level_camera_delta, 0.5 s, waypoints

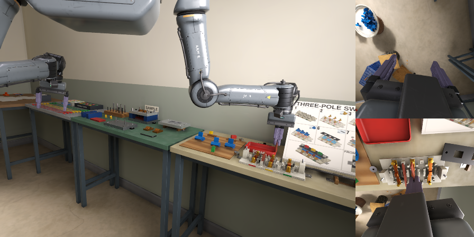R 425 233 732, 0 100 1, 89 0 -45, 2. L -591 156 871, -21 97 10, 90 15 41, 94. Base. Camera 334, 1 21 98, 100 -5 0

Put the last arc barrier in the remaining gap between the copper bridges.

R515533474500513500498 L500500500 B500500500
